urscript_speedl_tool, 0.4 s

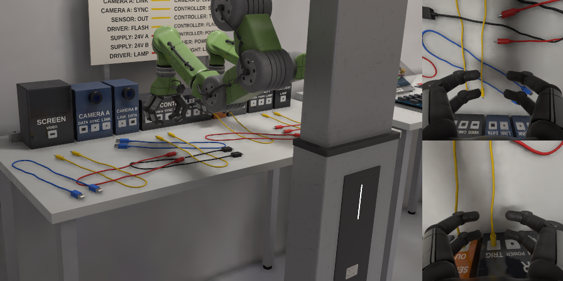R 25 509 1922, -1 100 1, -84 0 -54, 40, tips 18 -28 130, 18 28 130, -18 28 131, -18 -28 130. L -127 466 1633, 0 100 0, -81 0 -59, 40, tips 18 28 130, 18 -27 130, -18 -27 130, -18 27 130. Base. Camera 551, 1 30 95, 100 -2 0

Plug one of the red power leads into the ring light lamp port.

speedl(in_tool([0.088, -0.089, -0.040, -0.01, 0.03, -0.68]), a=5) # right
rq_move(174) # right
set_thumb([0.000, 0.000, 0.000]) # right
set_index([0.000, 0.000, 0.000]) # right
set_middle([0.000, 0.000, 0.000]) # right
set_ring([0.000, 0.000, 0.000]) # right
speedl(in_tool([0.000, 0.000, 0.000, 0.00, 0.00, 0.00]), a=5) # left
rq_move(174) # left
set_thumb([0.000, 0.000, 0.000]) # left
set_index([0.000, 0.000, 0.000]) # left
set_middle([0.000, 0.000, 0.000]) # left
set_ring([0.000, 0.000, 0.000]) # left
set_base([0.000, 0.000, 0.000])
